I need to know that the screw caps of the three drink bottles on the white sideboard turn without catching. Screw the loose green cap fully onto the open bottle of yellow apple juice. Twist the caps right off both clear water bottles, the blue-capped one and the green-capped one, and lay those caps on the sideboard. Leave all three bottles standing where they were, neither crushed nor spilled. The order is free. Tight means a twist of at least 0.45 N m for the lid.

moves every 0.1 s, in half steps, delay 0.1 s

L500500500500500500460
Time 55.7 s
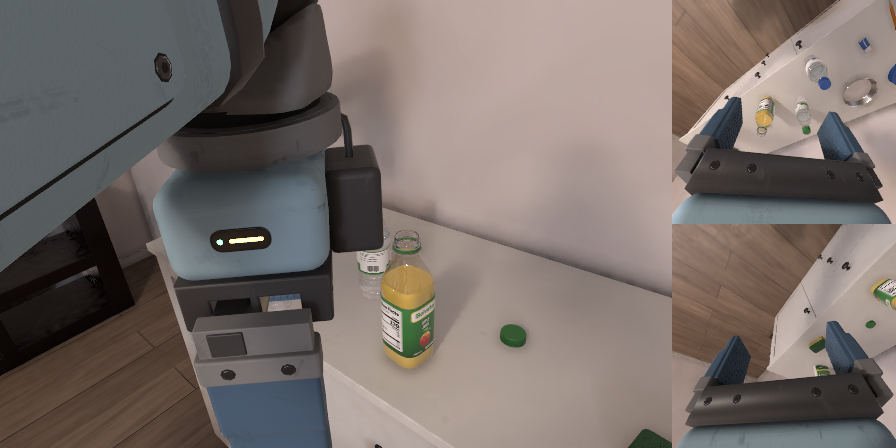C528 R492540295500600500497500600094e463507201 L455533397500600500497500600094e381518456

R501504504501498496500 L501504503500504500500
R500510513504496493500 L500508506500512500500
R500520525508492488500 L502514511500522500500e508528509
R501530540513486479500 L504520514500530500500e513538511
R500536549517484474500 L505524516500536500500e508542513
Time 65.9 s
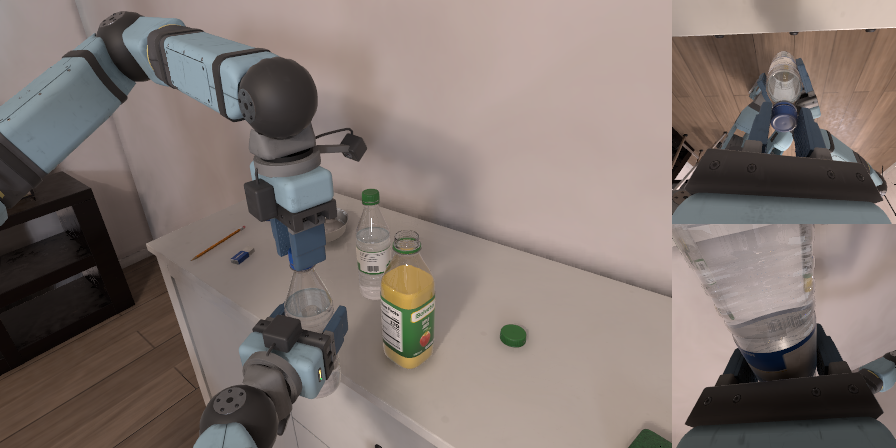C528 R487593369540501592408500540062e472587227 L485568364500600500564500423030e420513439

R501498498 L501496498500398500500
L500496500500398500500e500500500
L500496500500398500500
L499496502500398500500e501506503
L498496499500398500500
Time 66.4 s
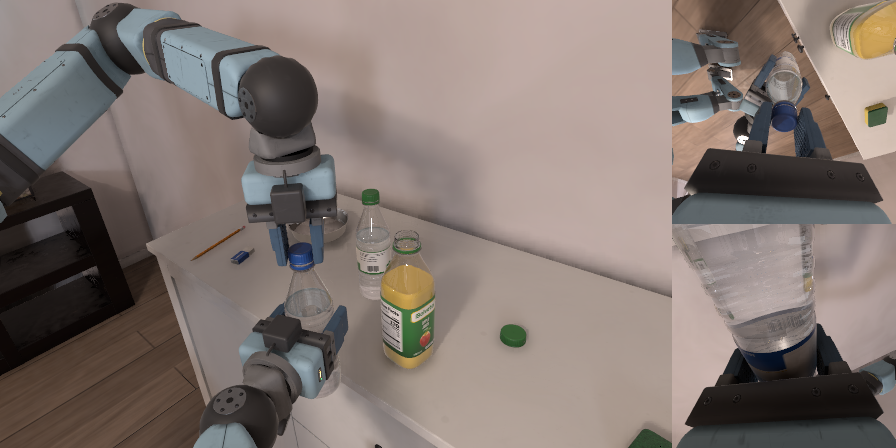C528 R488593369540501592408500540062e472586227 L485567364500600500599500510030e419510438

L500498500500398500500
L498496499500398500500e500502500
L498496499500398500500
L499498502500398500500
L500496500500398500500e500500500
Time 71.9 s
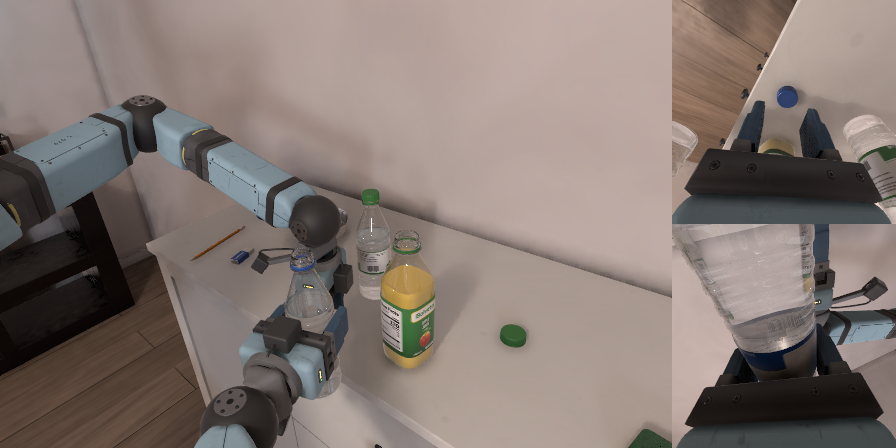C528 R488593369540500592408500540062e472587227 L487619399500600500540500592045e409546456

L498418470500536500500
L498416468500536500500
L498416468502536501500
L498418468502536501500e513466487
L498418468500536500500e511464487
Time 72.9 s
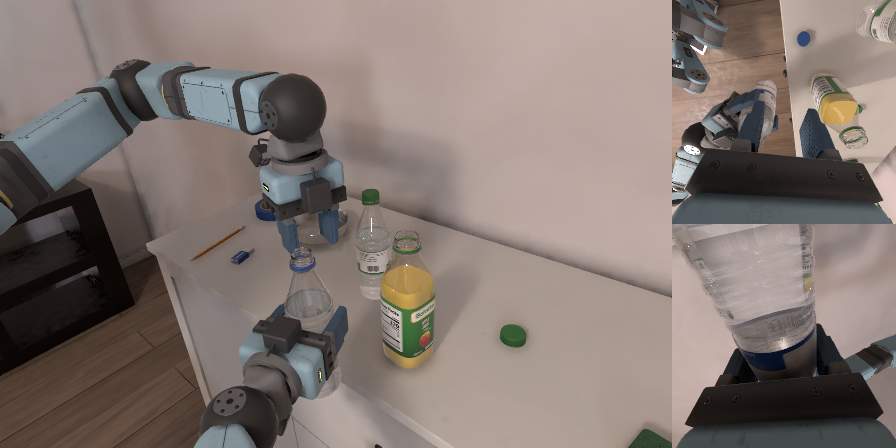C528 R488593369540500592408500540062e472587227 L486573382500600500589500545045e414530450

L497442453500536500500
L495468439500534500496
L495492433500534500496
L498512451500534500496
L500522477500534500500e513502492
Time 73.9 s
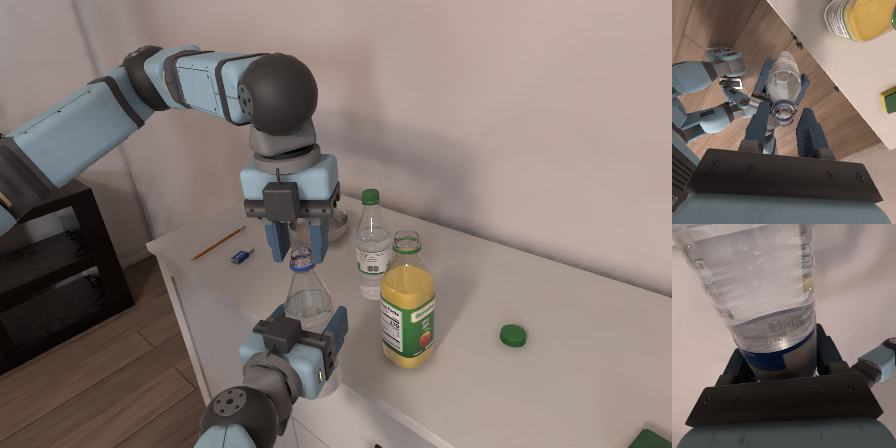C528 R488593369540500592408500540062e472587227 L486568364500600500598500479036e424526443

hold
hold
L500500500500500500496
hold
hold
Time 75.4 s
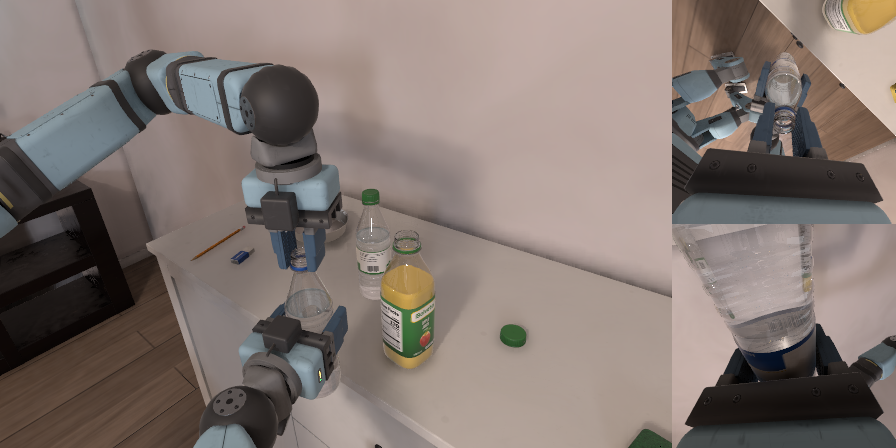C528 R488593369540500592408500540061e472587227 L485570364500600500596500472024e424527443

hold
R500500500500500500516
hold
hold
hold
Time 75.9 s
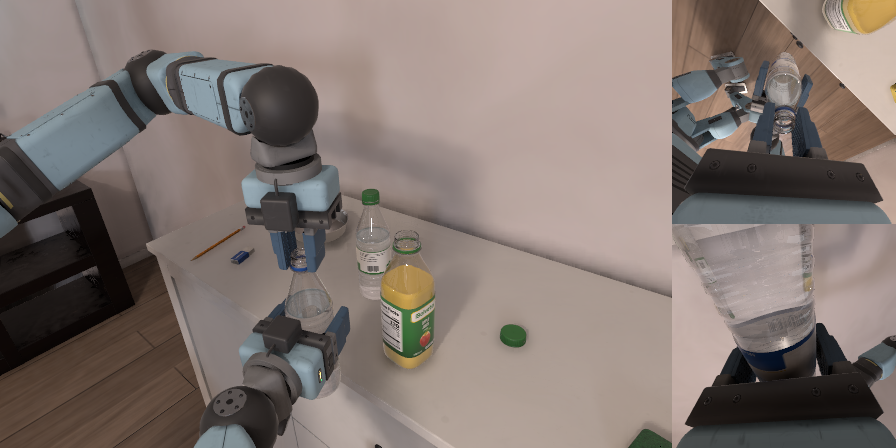C528 R488593369540500592408500540076e472588227 L485570364500600500596500472024e424527443

R498500499500500500512 L504496508500496500500
L510496520500486500500
L514498534500476500500
L519498544500468500500
L519496549500466500500
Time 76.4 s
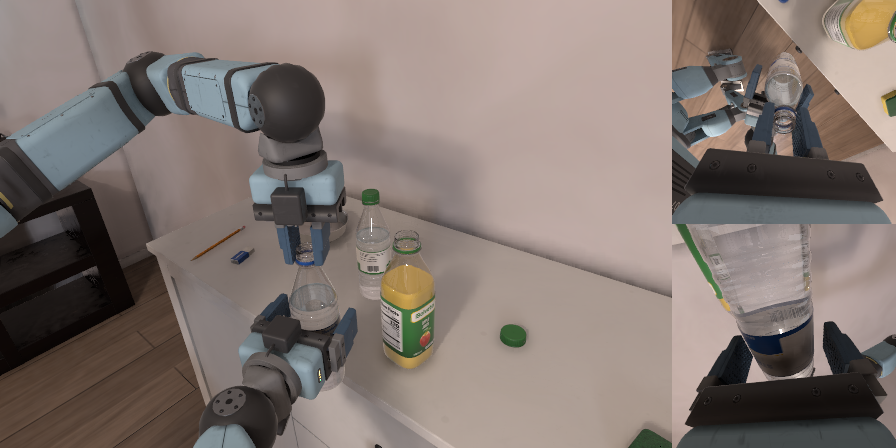C528 R487593369540500592408500540088e472587227 L487570368500600500598500482025e423528444

L517496550500466500500e478504516
L510498552500464500500e473500516
L500498551501464498500
L490496554501464498500
L477496560500464500500
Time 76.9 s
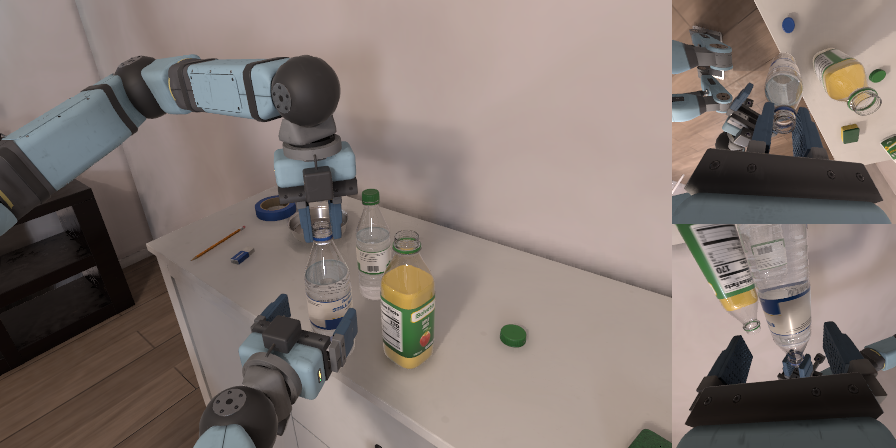C528 R488593369540500592408500540088e472587227 L491570382500600500599500516025e416530449

L468496563500466500500
L460496560500466500500
L457496559500464500500
L454498560500464500500
L454498560500466500500e435524524
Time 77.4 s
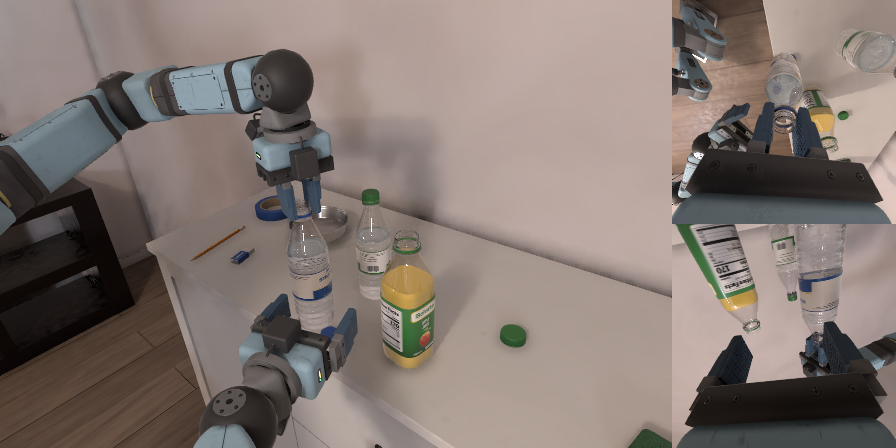C528 R487593369540500592408500540088e472587227 L481570399500600500587500549025e401537457

L454496560500464500500
L455496559500464500500
L456498561499464502500
L458502560499466502500
L461506552500466500500
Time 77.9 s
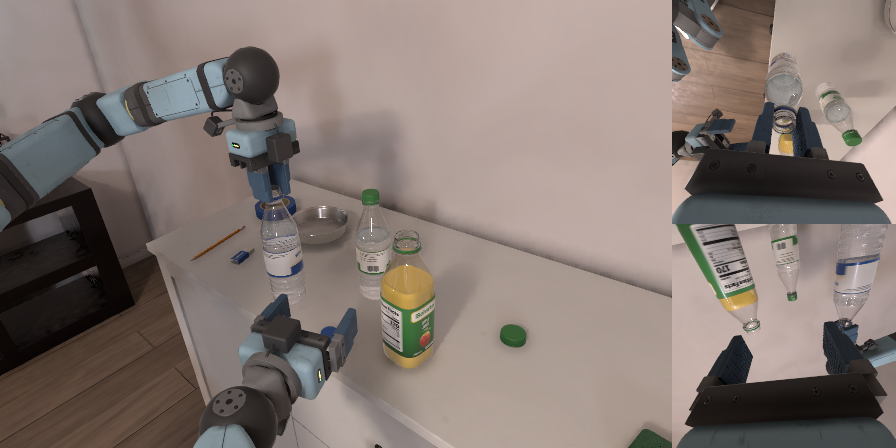C528 R487593369540500592408500540088e472587227 L469570416500600500565500576025e383546463

L467514542500472500500
L478524528500484500500
L489532515500492500500
L496538507
L497536503
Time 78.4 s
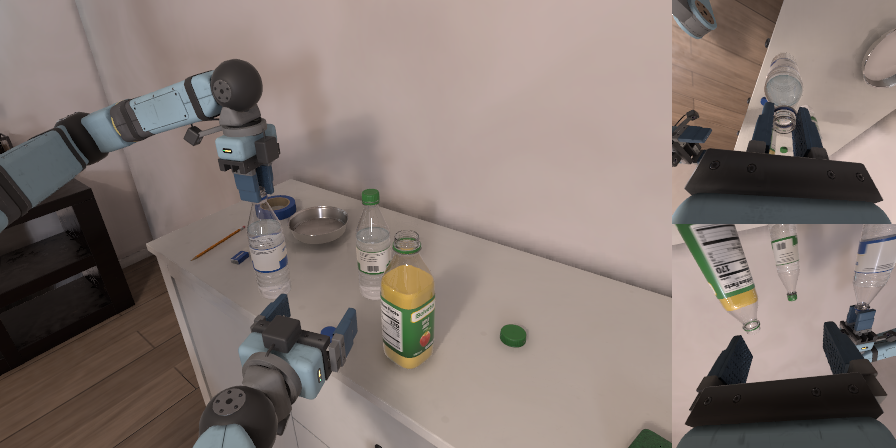C528 R487593369540500592408500540088e472587227 L461576427500600500548500588025e372554464

L497532501
L498520499
L501506498
hold
hold
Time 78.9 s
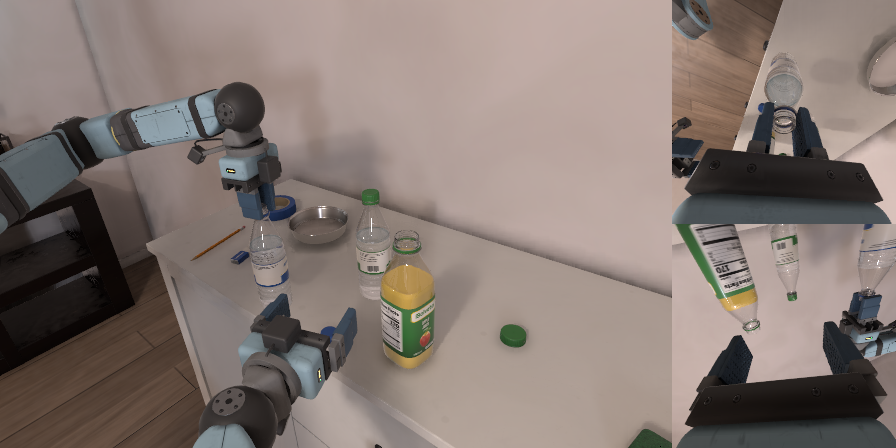C528 R487593369540500592408500540088e472587227 L461583427500600500548500588025e370556465

hold
L500500500500500500524
hold
hold
hold
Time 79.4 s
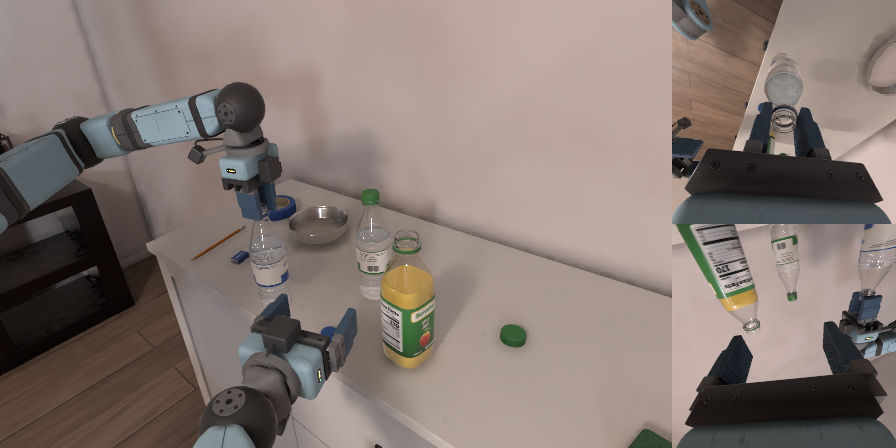C528 R487593369540500592408500540088e472587227 L461583427500600500548500588040e370555465

hold
hold
L500490500500508500504
L502470501500520500500
L511456499500530500500
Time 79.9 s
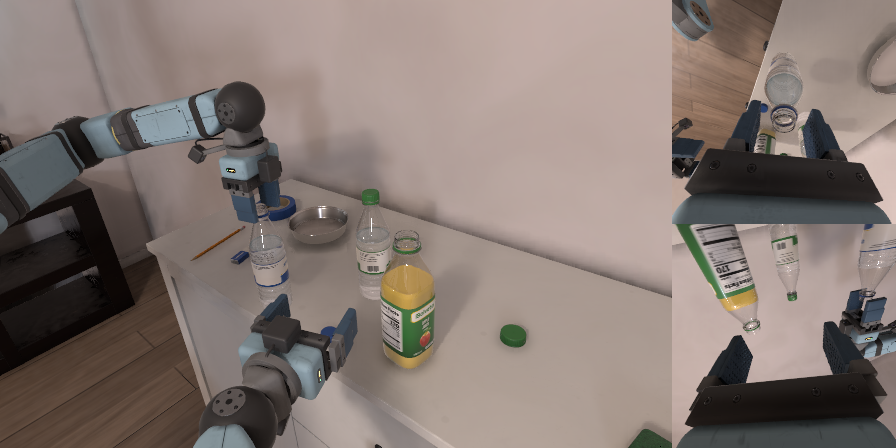C528 R487593369540500592408500540088e472587227 L461582427500600500550500587053e370555465

L523456501500534500500
L547466503500536500500
L578478507500536500500e567454489
L599488508500536500500e579450485
L605490508500538500500e581448479
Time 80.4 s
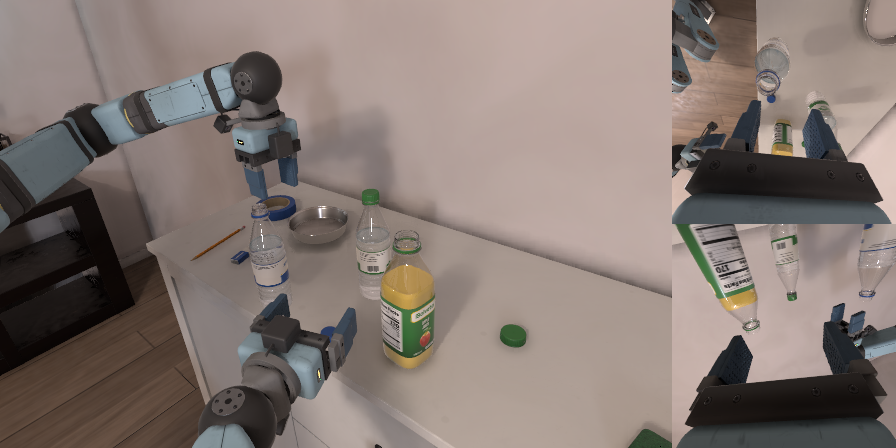C528 R487593369540500592408500540088e472588227 L471573428500600500575500566053e381548463

L605494508500538500500
L607492509501538498500
L599496508501536498500
L586500508501532498500
L561508506501530498500
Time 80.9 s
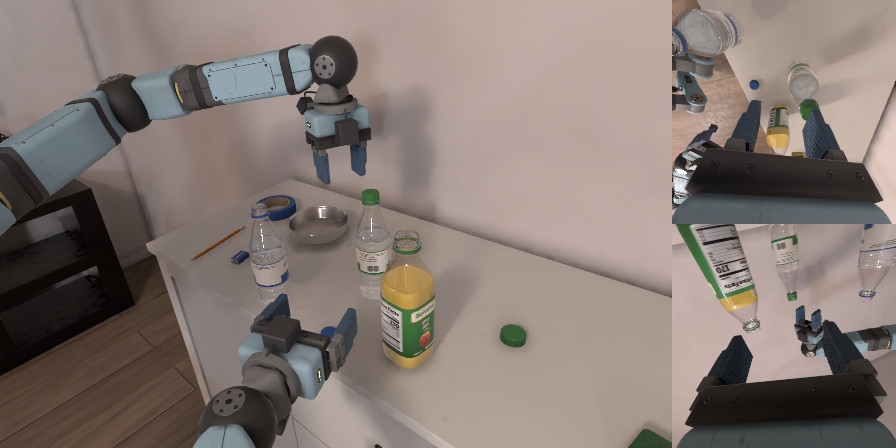C528 R487593369540500592408500540088e472587227 L500570431499600500593501536053e404537456

L529514501501530498500e523494489
L508514501501542498500e505498498
L502506501501564498500e497502501
L500504500500580500500
L500502500500584500500
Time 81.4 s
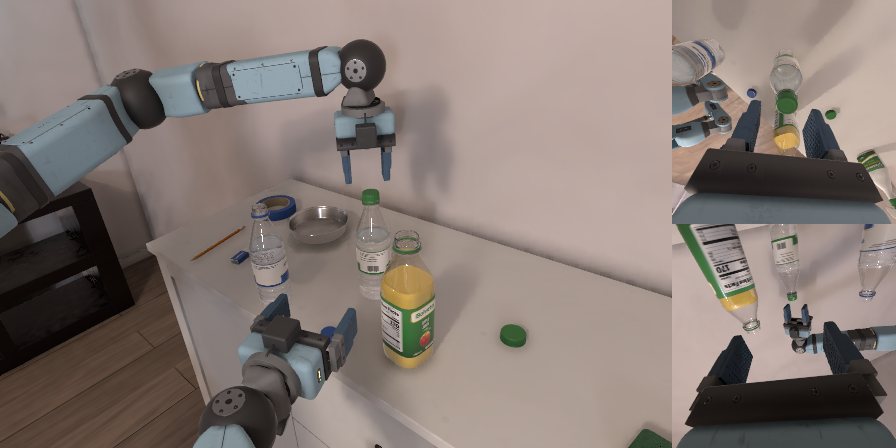C528 R487593369540500592408500540088e472587227 L509573431500600500600500495053e411535453

L499500502500586500500e497502501
L499500502500586500500
L500500500500564500500
L500500500500530500500
L500500500
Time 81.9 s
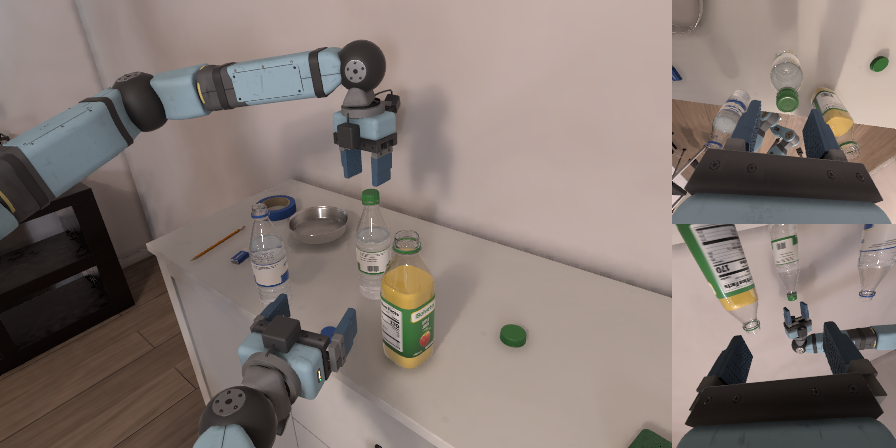C528 R487593369540500592408500540088e472588227 L508573431500600500569500427053e411537453

hold
hold
hold
L503518497500500500493
L506534494
L506540496
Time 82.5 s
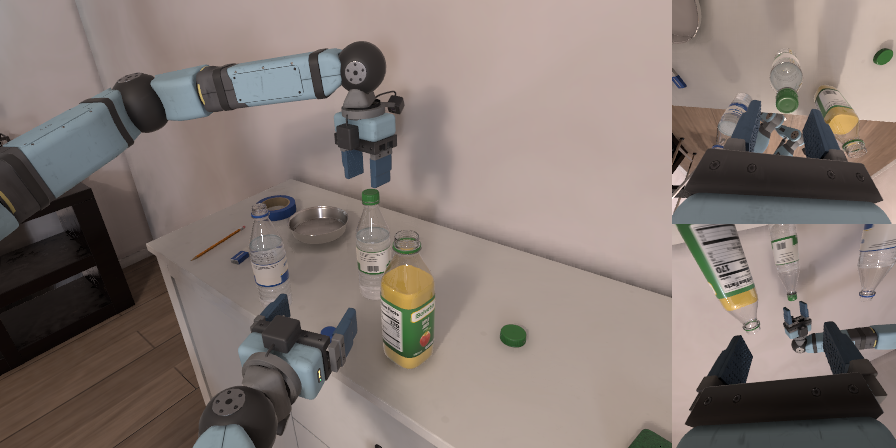C528 R487593369540500592408500540088e472587227 L509574431500600500566500425053e412537453

L501538498500500500494
L498522499
Le498494499
hold
L500498500500500500493
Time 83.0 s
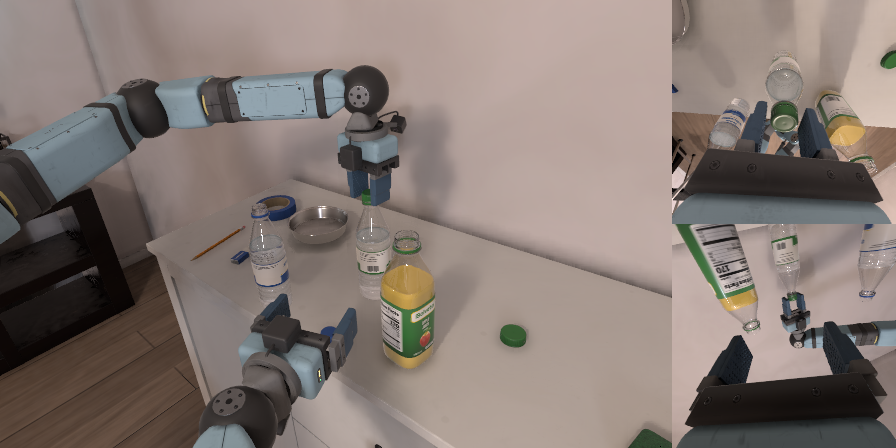C528 R487593369540500592408500540088e472588227 L509582430500600500566500425040e412539453

hold
L500502500500500500493
hold
hold
hold
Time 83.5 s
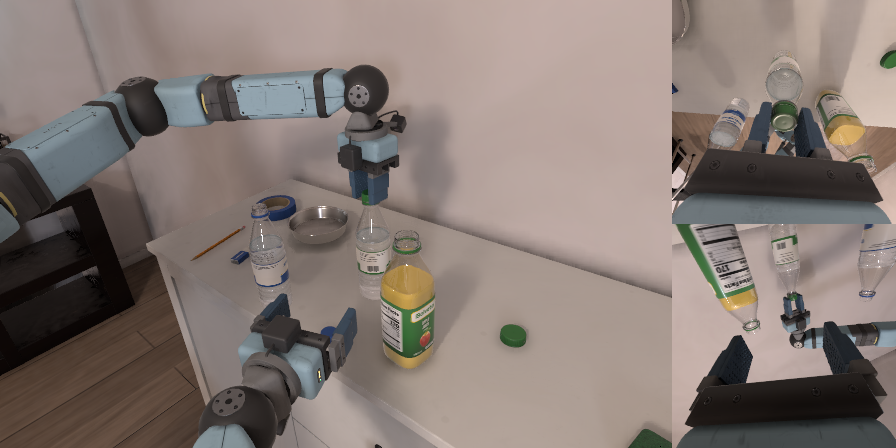C528 R487593369540500592408500540088e472588227 L509582430500600500566500425031e412539453

L500484500500508500494
L500466500500518500500
L498450493498526499500
L494444485500532500500
L488450475500532500500
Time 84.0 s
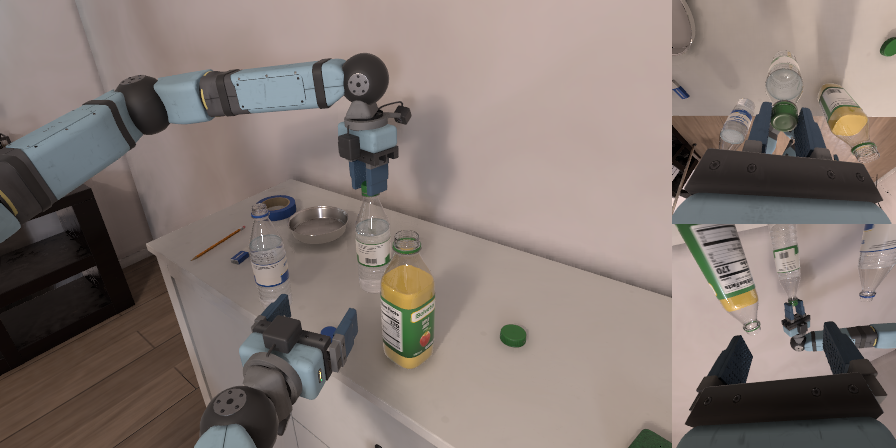C528 R488593369540500592408500540088e472588227 L509576430500600500557500418030e412538453

L482462460500530500500
L474480440500530500500e493492502
L467490423500532500500e493492502
L462494413498534499500e498492499
L462496407498534499500e503494497
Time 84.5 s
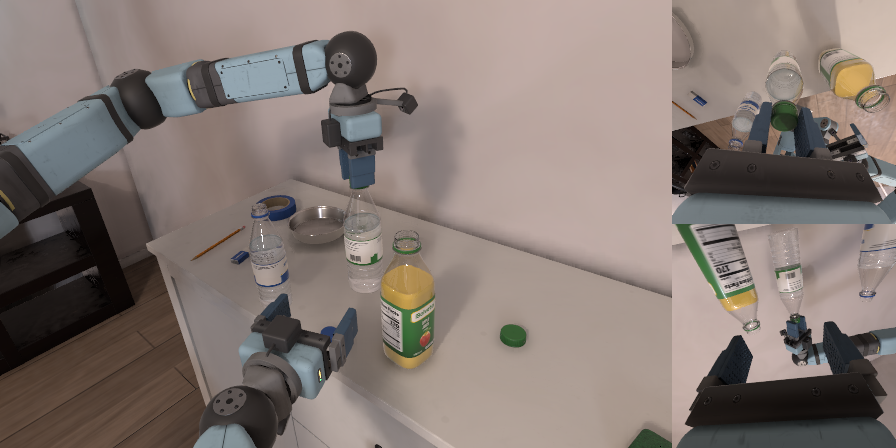C528 R488593369540500592408500540088e472587227 L503568417500600501529501404030e411535453

L466496402500534500500e514488490
L473498400499534502500
L475498405499532502500
L478498416500530500500
L479496432498532499500
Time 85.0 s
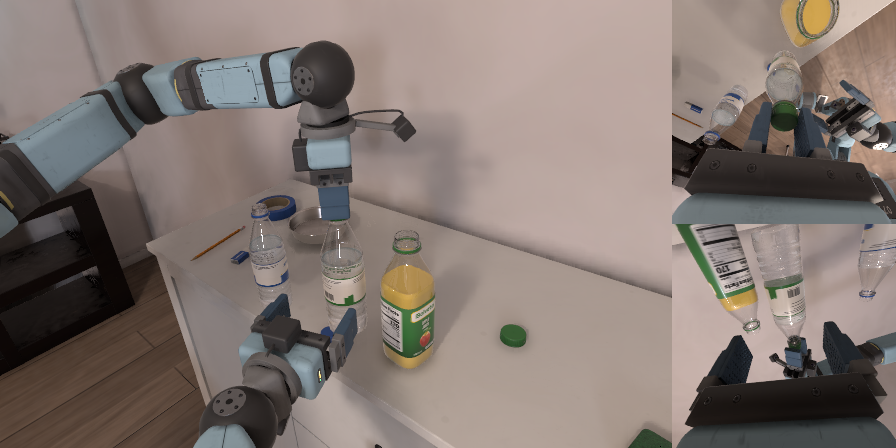C528 R488593369540500592408500540088e472588227 L495568390500600500497500400030e415533450

L480496442498532499500e517488487
L480498447500534500500e515486488
R500500500500500500494 L479496449500534500500e518488485
L479496449499534502500
L479496451500534500500
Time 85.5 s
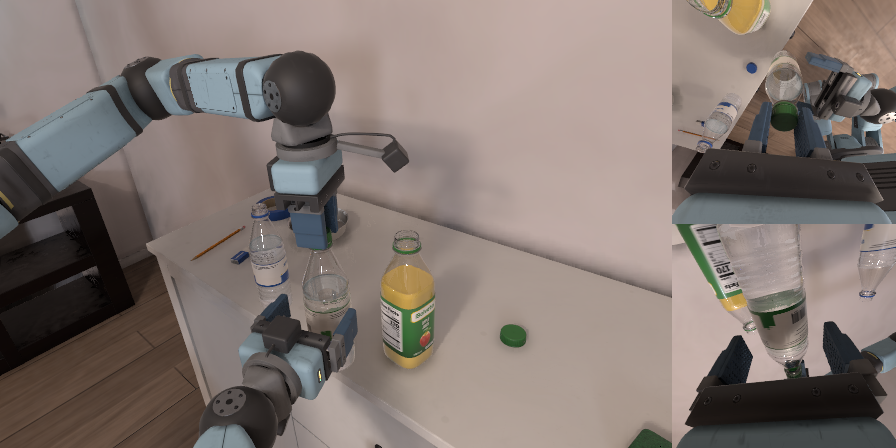C528 R488593369540500592408500540087e472588227 L489568374500600500465500406030e421530446

R500498500500500500494 L482498460500530500500
L487498470500522500500
R500500500500500500496 L493498485
hold
hold
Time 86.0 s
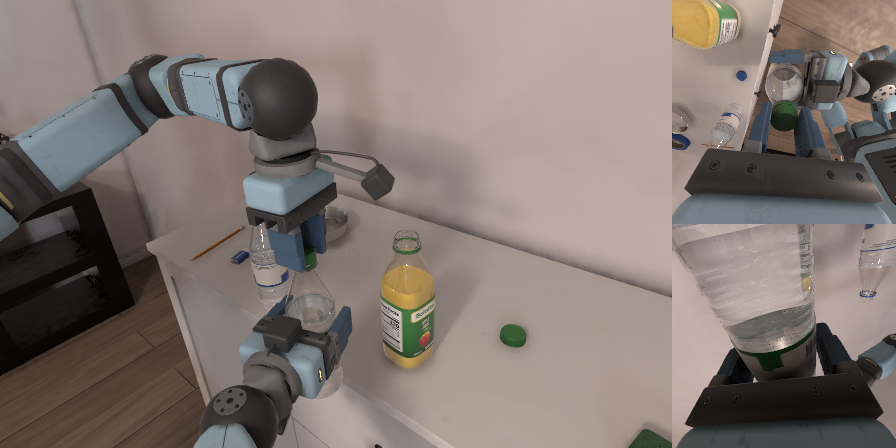C528 R488593369540500592408500540072e472587227 L485568364500600500445500417030e425529443

R498500499500500500494
L500496500500502500500
R500500500500500500494
hold
R498498499500500500494
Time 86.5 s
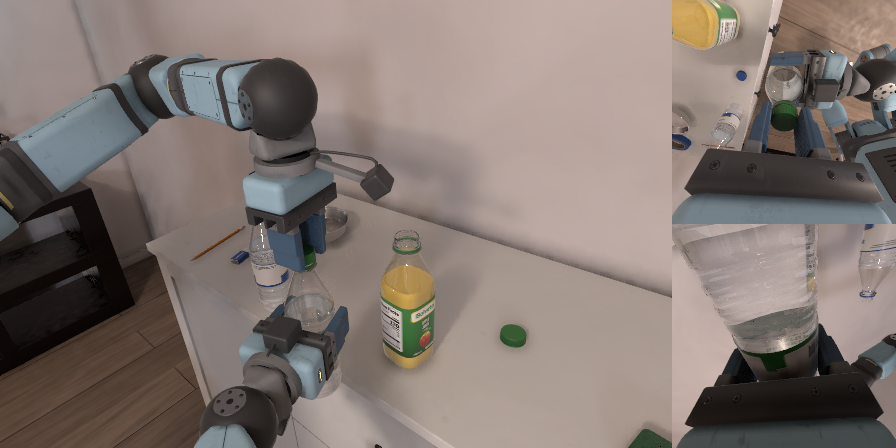C528 R488593369540500592408500540063e472588227 L485568364500600500444500417030e425529443

hold
hold
R500500500
hold
hold
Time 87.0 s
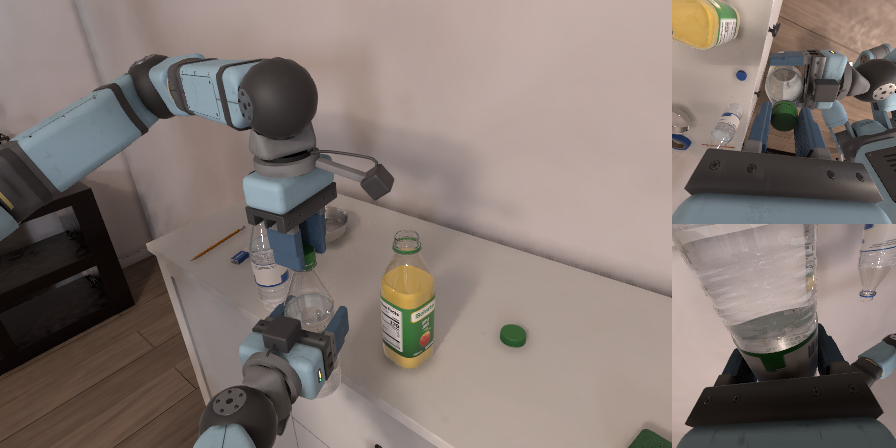C528 R488593369540500592408500540064e472587227 L485568364500600500444500417030e425529443

hold
L499498497498476499500
L501498498498450499500e496490499
L500496500500422500500
R500498500501504498500 L500496500500402500500e496486499
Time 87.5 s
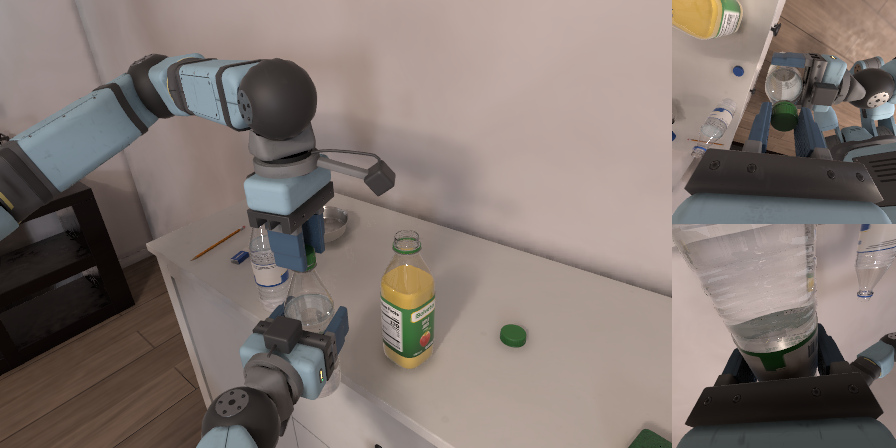C528 R487593369538501592408499538064e472587226 L485568364500600500459500409030e424528443

L500498500500396500500
L500496500500396500500e498484495
L500496500500398500500
L498496499500398500500e494484498
L500496500498398499500
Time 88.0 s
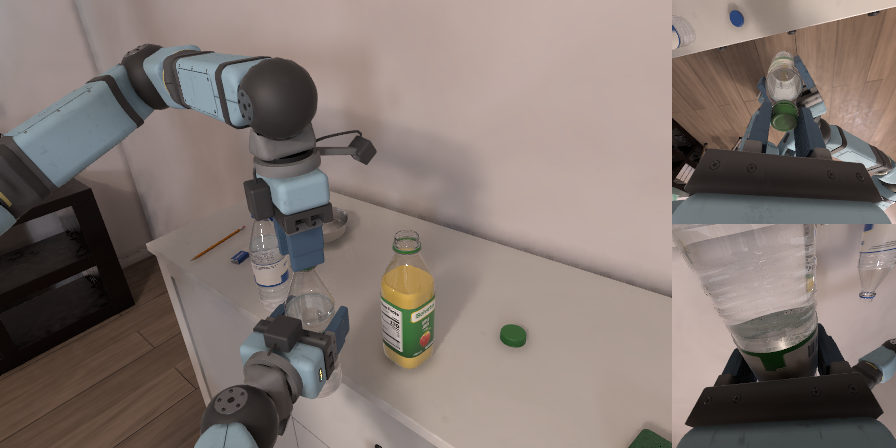C528 R488593369540501592408500540064e472587227 L485568364500600500551500414030e424525443

L500496500498398499500e492482497
L500496500500398500500
L500496500500398500500e495484496
L500496500500398500500
L499496502500398500500e493482496
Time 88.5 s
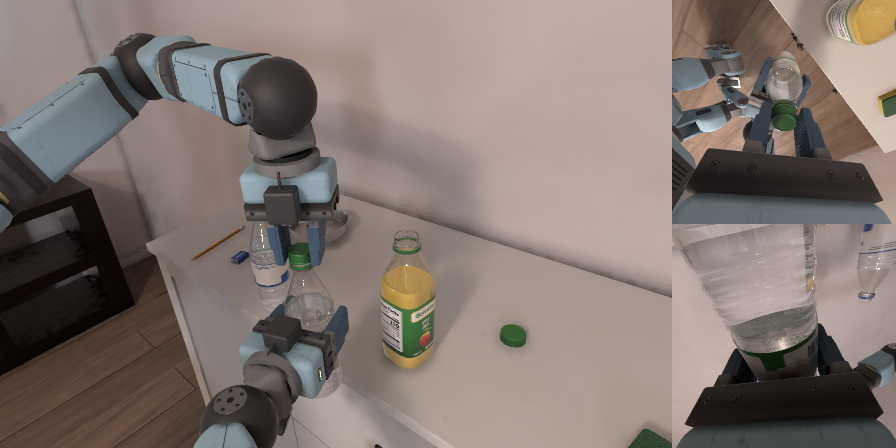C528 R487593369540501592408500540064e472587227 L485568364500600500600500495030e422520442

L498496499500398500500
L498496499500398500500e493480496
L498496499500398500500
L499496502500398500500e491478495
L499496502500398500500
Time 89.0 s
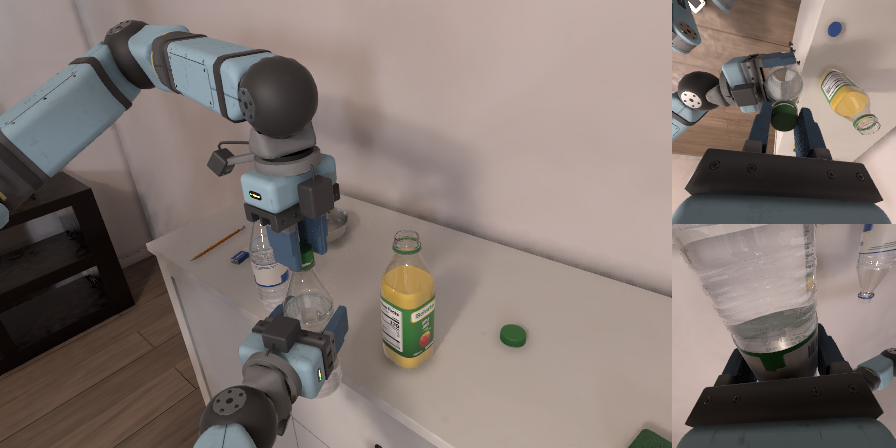C528 R487593369540500592408501540064e472587227 L485567364500600500560500580030e421516440

L498494499500398500500e492478493
L498496499500398500500
L498496499500398500500e492476491
L498496499500398500500e498488495
L498496499500398500500
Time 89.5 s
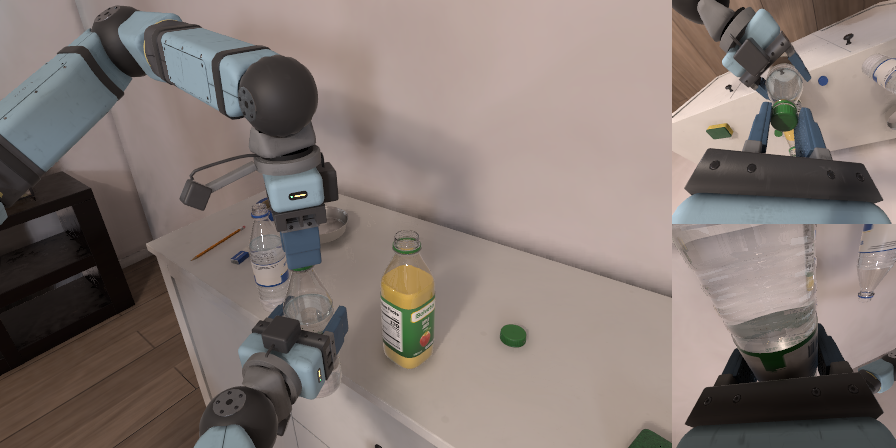C528 R487593369540500592408501540064e472588227 L485567364500600500466500594030e419510438

L498498499500398500500
L498496499500398500500e500502500
L498496499500398500500
L498498499500404500500
L498494499500440500500
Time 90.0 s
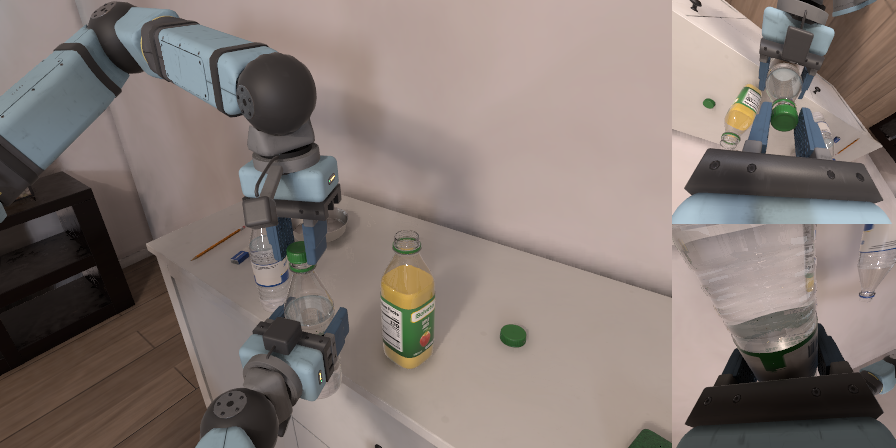C528 R488593369540500592408500540064e472588227 L485567364500600500403500524030e419509438

L498488499
hold
L500498500
hold
hold
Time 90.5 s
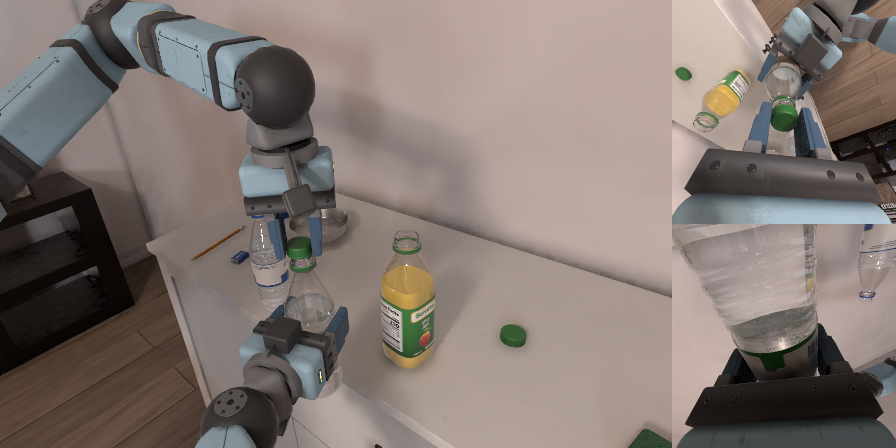C528 R488593369540500592408500540064e472588227 L485565364500600500400500498030e418508438

L501486509500504500500
L503476522500510500500
L504482550500512500500
L508494577500510500500
L510506594500510500500e469558547
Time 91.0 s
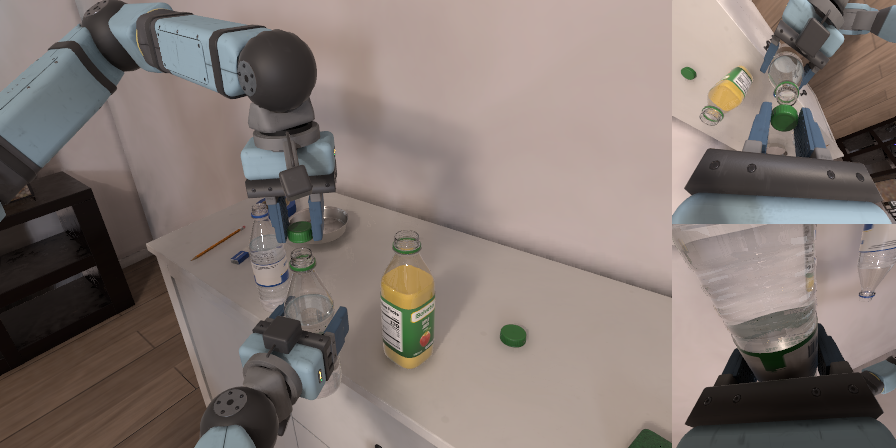C528 R488593369540500592408500540064e472588227 L486562370500600500400500504030e415509441

L512514601500510500500
L513530599500510500500
L509544592502512501500
L508560581503512499500
L508572575503510499500e478558526
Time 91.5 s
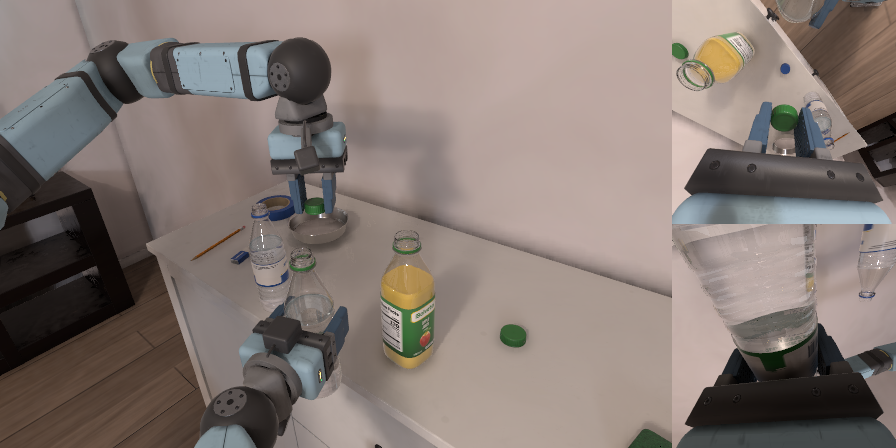C528 R487593369540500592408500540064e472588227 L489568396500600499401500514030e405524452

R500498500 L509576573500510500500e482554521
L508578570500510500500e482542517
L508578568501512498500e483534513
L508578568501512498500e485540512
L508578570500510500500e488542511
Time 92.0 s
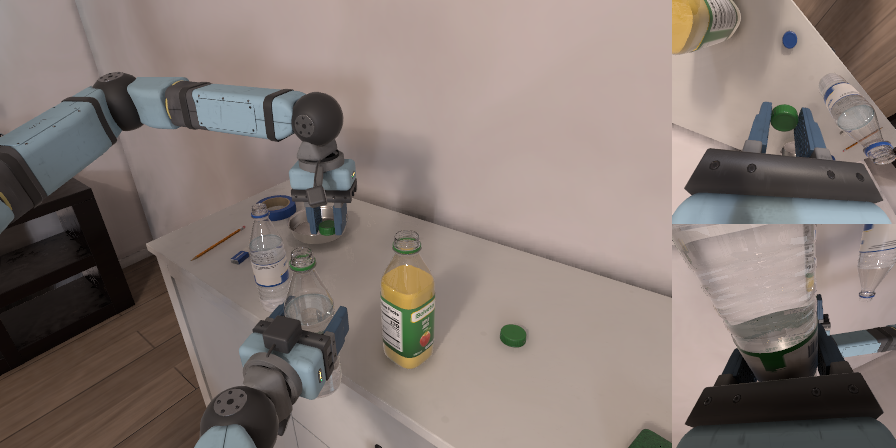C528 R488593369540500592408500540064e472588227 L491589416500600500403500525030e400537458

L506578570500510500500
L507576568501510498500
L507576566501510498500
L507578561502510501500
L507578553502512501500
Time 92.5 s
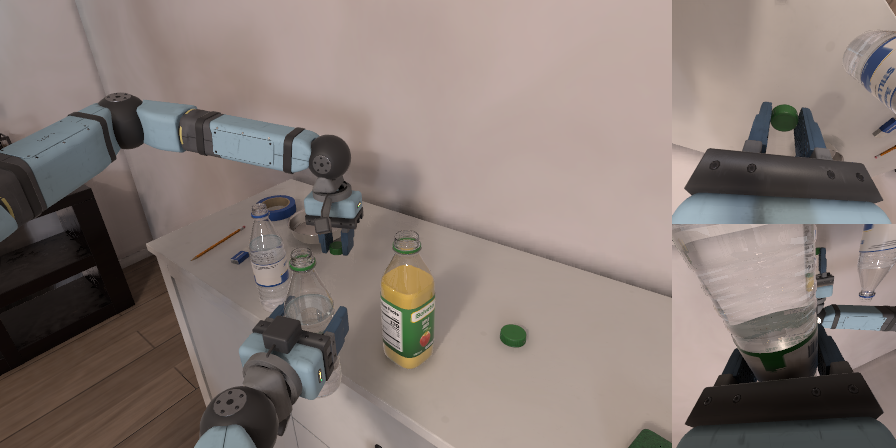C528 R487593369540500592408500540064e472588227 L493611436500600499406500534030e397546460

L505568535501512498500
L502556520501514498500
L499546508500514500500
L499542502500510500515
L500526500500506500500
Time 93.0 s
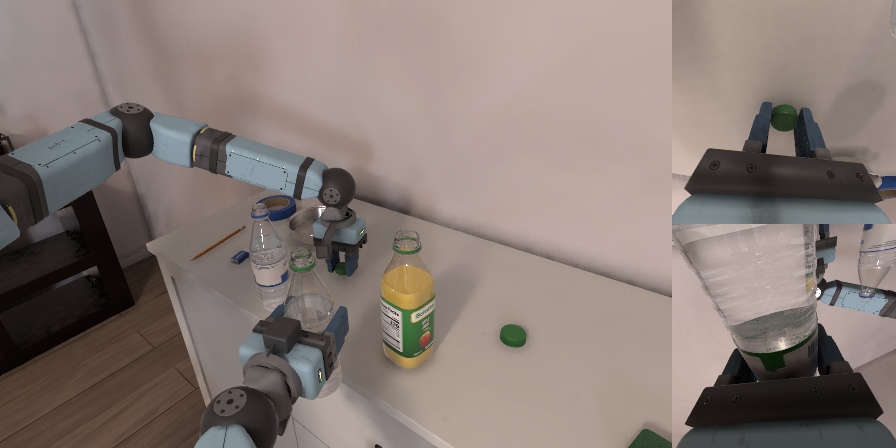C528 R488593369540500592408500540064e472588227 L494629445500600500411500546030e400551459

hold
hold
hold
hold
L499474497500504500500
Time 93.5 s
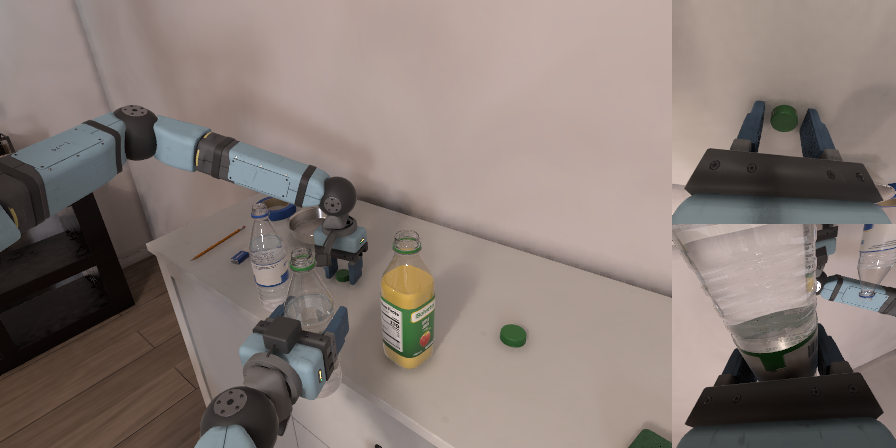C528 R488593369540500592408500540064e472588227 L494633445500600500412500548045e401552459

L500448494500508500500
L499424478500510500500
L496408461500512500500
L493408447500512500500
L490414435500512500500
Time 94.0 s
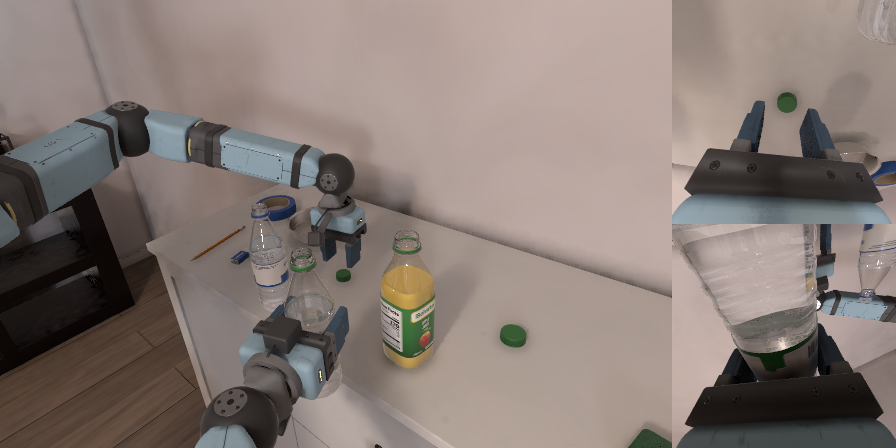C528 R488593369540500592408500540064e472588227 L494617440500600500416500555045e398549460

L492416430500510500500
L493416428500510500500e508472494
L491416427499510502500
L490416429499510502500
L492418430500512500500
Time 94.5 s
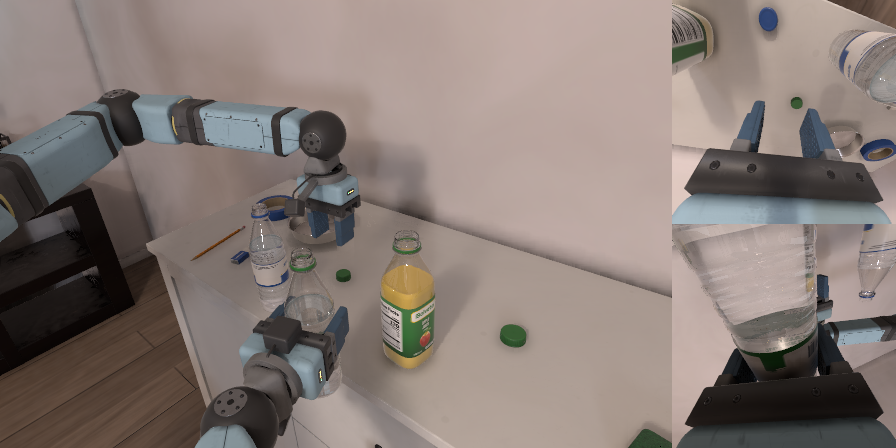C528 R488593369540500592408500540064e472588227 L491593421500600500422500563045e399543459

L492418430500512500500
L492418430499510502500e527462484
L493418428499510502496e527458482
L491426421500510500500e533460477
L489438414500510500500e536462474
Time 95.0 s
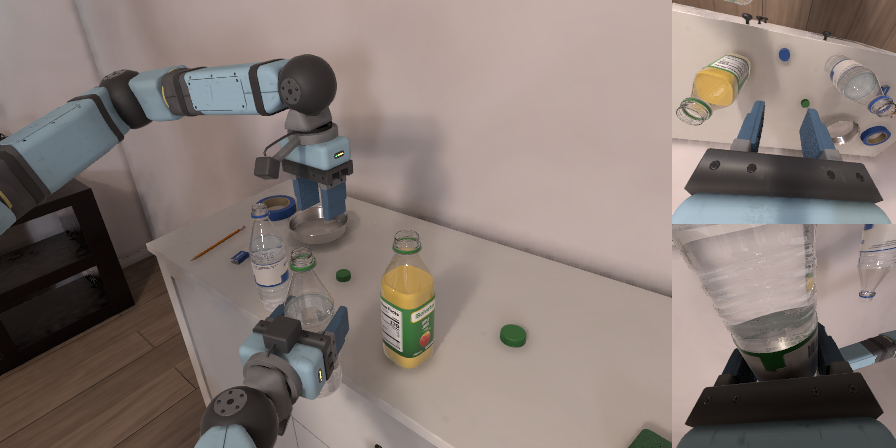C528 R488593369540500592408500540064e472588227 L489570401500600500430500571045e406534455

L488456405500512500500e543462468
L487474396500512500500e546464465
L489488397498510499500e548472464
L489500403497510501496e546476465
L492520432499512502500
